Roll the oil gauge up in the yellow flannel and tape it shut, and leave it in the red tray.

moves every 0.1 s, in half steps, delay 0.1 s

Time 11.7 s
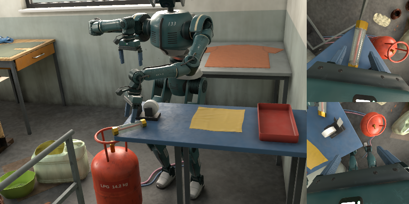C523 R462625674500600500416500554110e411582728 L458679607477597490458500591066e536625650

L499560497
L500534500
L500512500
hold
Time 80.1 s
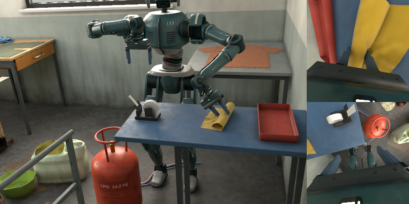C523 R473625675500600500405500533110e411583715 L577683618557577471431564534042e600606671

hold
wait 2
L504510502500500500530
L500502504
L488482509503500506500
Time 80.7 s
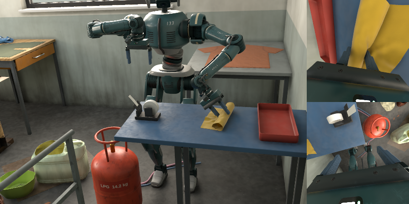C523 R473625675500600500405500533110e411583715 L577683618557577471431564534045e600606671

L477466513510500519500
L490460506524498547500
L508468498540498576500
L521484491546500591500
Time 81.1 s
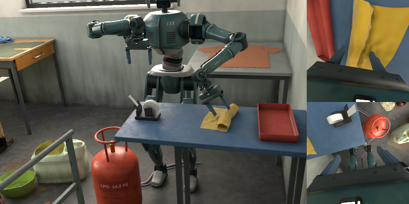C523 R473625675500600501405500533110e411583715 L574677620538591483418541540072e610602677

L520496488545500593500
L514504487538500582500
L507508490531500569500e483524489
L505514496528500558500
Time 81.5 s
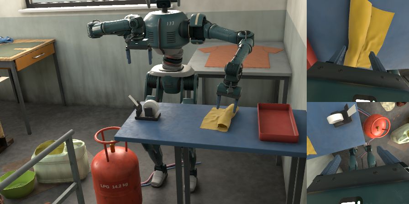C523 R473625675500600500405500533110e411583715 L578676618477596512413474542072e614606680

L495524502521500545500
L483536507512500529500
L485526506506500515500
hold
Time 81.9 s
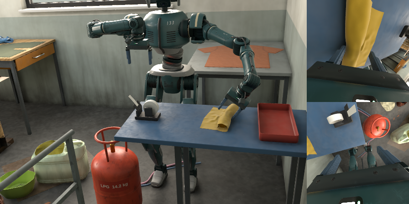C523 R473625675500600501405500533110e411582715 L576682619450583524425445537072e607613676

hold
L500500500
L500502500501500498462
L500508500
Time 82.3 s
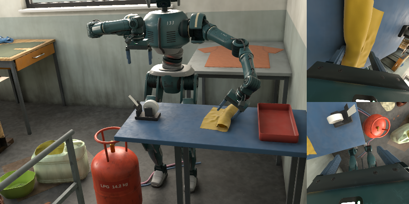C523 R473625675500600501405500533110e411582715 L576682619449583525426444537072e607613676

L500514500
L500514500
L500510500
hold
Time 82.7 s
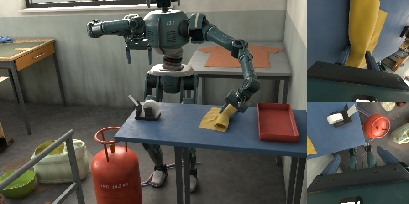C523 R473625675500600501405500533110e411582715 L576684619450583525426444536043e606614676

L500508500499500497500
L502510501493500487500
L504510502487500470500
L506514501476500448500
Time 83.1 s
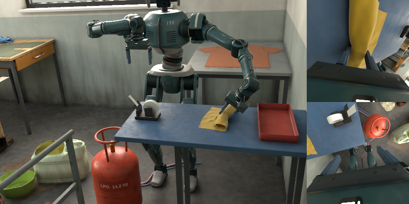C523 R473625675500600500405500533110e411582715 L576684619452584524424446538042e607613676

L506514501467500430500
L509516500461500420500
L511516501457500411500e487474486
L510514499455500407500e456482465
